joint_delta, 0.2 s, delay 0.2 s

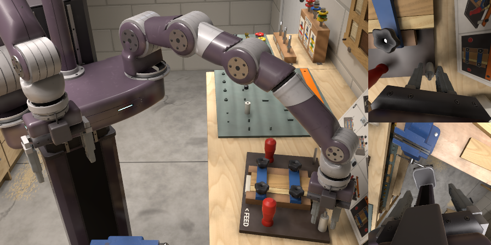R joints -11 -13 36 115 0 41 11, 322 -138 1162, 0 0 -100, 0 -100 0, 94. L joints 20 80 10 39 1 50 -80, 576 376 906, 1 -1 -100, 86 51 0, 34. Torso joints 858. Base. Camera 957 -245 1630, -72 44 -54, 55 84 -4

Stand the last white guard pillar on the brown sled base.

L500459510528500502500500 B500500500
